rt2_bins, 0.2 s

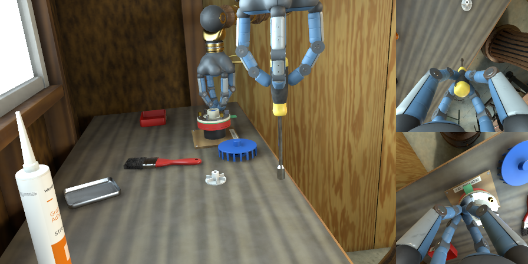R 598 -350 1048, 0 0 -100, 97 23 0, 7, tips 0 -12 179, 12 0 179, 0 14 179, -14 -1 180. L 617 249 1250, 0 0 -100, -38 -92 0, 26, tips 0 23 177, 22 0 178, 1 -23 178, -21 0 177. Base. Camera 863 868 1383, -14 -94 -32, -98 18 -9

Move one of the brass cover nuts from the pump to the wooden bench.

0 128 128 128 128 128 136 255 128 128 128 127 128 128 128 127 127 130 128 127 128 128 128 128 128 128 240 128 128 128 128 128 128 128 128 128 128 128 128 128 128 128
